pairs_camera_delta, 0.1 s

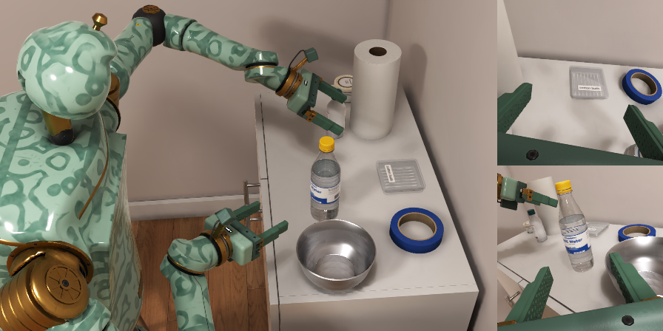R 39 103 1273, 73 -35 59, 68 45 -58, 68. L 206 -120 1462, 86 47 22, -17 66 -73, 110. Camera 1870, -5 -74 -67

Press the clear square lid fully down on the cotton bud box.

R: position x=+0 y=+0 z=+0 | L: position x=+1 y=+0 z=+1
